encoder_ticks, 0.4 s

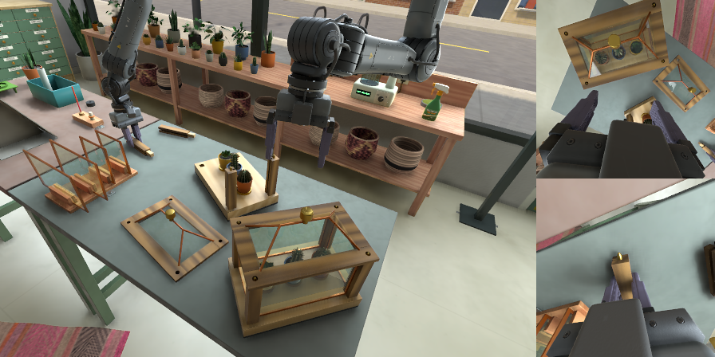R joints 36 42 -123 32 -7 28 -149, 305 -534 19, 3 17 -98, -99 15 0, 23. L joints -2 8 -22 110 3 -98 40, 421 159 296, 15 6 -99, 35 -94 0, 94. Torso joints 773. Base. Camera 874 334 607, -70 -36 -61, -51 86 8
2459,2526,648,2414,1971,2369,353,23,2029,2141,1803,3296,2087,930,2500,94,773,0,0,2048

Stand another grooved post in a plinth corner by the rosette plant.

2541,2623,641,2616,1925,2254,362,0,2029,2141,1803,3297,2087,930,2500,94,773,0,0,2048
